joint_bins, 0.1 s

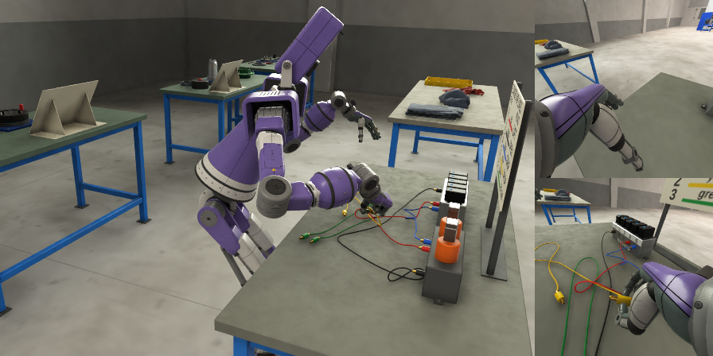R joints 34 62 -14 120 81 -60 13, 413 -199 81, -22 37 -90, 90 44 -4, 3, tips 18 32 107, 20 57 109, 6 45 63, -10 42 56. L joints 23 40 36 128 44 -91 54, 438 412 179, 35 -35 -87, -71 -70 0, 96, tips 15 12 123, 21 -106 124, 4 -106 125, -13 -107 122. Torso joints 413. Base. Camera 250 -1674 739, -12 93 -35, 99 14 3

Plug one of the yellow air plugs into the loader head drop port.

120 132 135 130 120 134 143 2 128 128 128 128 128 128 128 128 128 128 128 128 128 128 128 128 128 128 128 255 128 128 128 128 128 128 128 128 128 128 128 128 128 128 128 128
